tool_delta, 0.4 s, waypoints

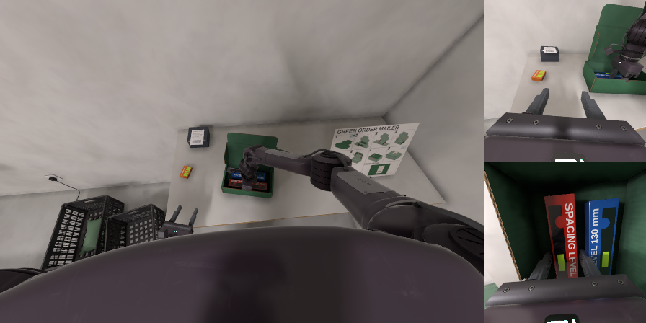R 29 816 339, 0 100 0, 12 0 99, 54. L -238 713 181, 17 31 94, 99 -1 -17, 64. Base. Head -5 59. Camera 1634, 0 86 52, 100 0 0

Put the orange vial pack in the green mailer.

R487491408499513511500 L509468543499481501499 B500500500 E499500
